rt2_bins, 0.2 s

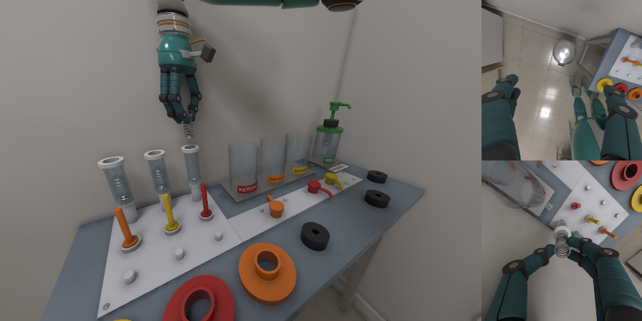R 533 -244 237, -1 0 -100, -44 90 0, 15, tips 0 -17 145, 12 16 147, -12 15 147. L 490 290 369, 0 0 -100, 0 -100 0, 126, tips 0 75 145, 12 -74 147, -12 -74 147. Base. Head -45 24. Camera 174 -65 292, 65 -64 -41, -70 -71 0

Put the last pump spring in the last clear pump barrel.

0 130 128 123 128 128 128 253 128 128 128 128 128 128 128 128 128 128 128 128 128 128 128 0 128 128 128 128 128 128 128 128 128 128 128 128 128 128
